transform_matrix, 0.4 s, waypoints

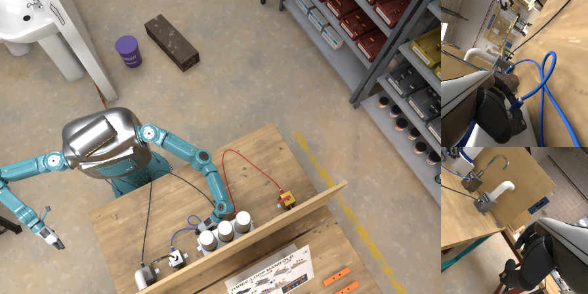R 483 -335 179, 36 5 -93, 81 48 34, 14, tips 17 27 107, 17 68 108, 6 44 74. L 640 345 46, 31 -20 -93, -17 95 -26, 2, tips 18 -33 107, 20 -56 108, 7 -45 62. Base. Camera 932 405 1897, -37 9 -93, 32 95 -3
right matrix: -0.464 0.808 0.363 0.483 0.876 0.479 0.052 -0.335 -0.132 0.342 -0.930 0.179; gripper: 0.014; thumb: 0.017 0.027 0.107; index: 0.017 0.068 0.108; middle: 0.006 0.044 0.074
left matrix: -0.935 -0.166 0.312 0.640 -0.235 0.951 -0.200 0.345 -0.264 -0.260 -0.929 0.046; gripper: 0.002; thumb: 0.018 -0.033 0.107; index: 0.020 -0.056 0.108; middle: 0.007 -0.045 0.062
base: 0.000 0.000 0.000

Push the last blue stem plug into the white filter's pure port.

right matrix: -0.464 0.809 0.362 0.483 0.876 0.480 0.050 -0.335 -0.134 0.340 -0.931 0.179; gripper: 0.015; thumb: 0.018 0.027 0.107
left matrix: -0.935 -0.167 0.313 0.645 -0.236 0.951 -0.200 0.346 -0.264 -0.261 -0.929 0.046; gripper: 0.000; thumb: 0.019 -0.050 0.098; index: 0.021 -0.041 0.099; middle: 0.007 -0.044 0.063
